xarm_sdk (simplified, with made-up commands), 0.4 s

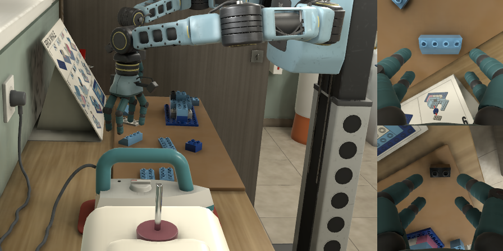R 544 -206 58, 0 0 -100, -45 -89 0, 44, tips 19 -30 131, 19 30 131, -19 30 131, -19 -30 131. L 560 204 58, 0 0 -100, 61 79 0, 76, tips 19 46 131, 19 -46 131, -19 -46 131, -19 45 131. Base. Camera 583 1559 506, -13 -94 -31, -99 12 6
right.set_servo_cartesian([543.9, -205.5, 58.0, 179.8, -0.1, -26.6])
right.set_gripper_position(332)
right.move_thumb(18.6, -30.1, 131.0)
right.move_index(18.6, 29.7, 130.9)
right.move_middle(-18.6, 29.8, 130.9)
right.move_ring(-18.6, -29.6, 130.8)
left.set_servo_cartesian([559.6, 203.6, 58.0, 180.0, 0.3, 142.6])
left.set_gripper_position(575)
left.move_thumb(18.6, 46.2, 131.4)
left.move_index(18.6, -45.6, 130.9)
left.move_middle(-18.6, -45.8, 131.1)
left.move_ring(-18.6, 45.5, 131.1)
base.move(0.0, 0.0, 0.0)

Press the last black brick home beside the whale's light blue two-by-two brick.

right.set_servo_cartesian([542.7, -205.3, 50.9, 179.8, -0.1, -26.1])
right.set_gripper_position(334)
right.move_thumb(18.6, -30.4, 130.6)
right.move_index(18.6, 30.0, 130.9)
right.move_middle(-18.6, 29.6, 130.8)
right.move_ring(-18.6, -29.9, 130.9)
left.set_servo_cartesian([559.0, 202.8, 58.3, 180.0, 0.3, 142.6])
left.set_gripper_position(577)
left.move_thumb(18.6, 46.5, 131.2)
left.move_index(18.6, -45.9, 130.9)
left.move_middle(-18.6, -45.4, 131.2)
left.move_ring(-18.6, 45.8, 131.1)
base.move(0.1, -0.1, 0.0)
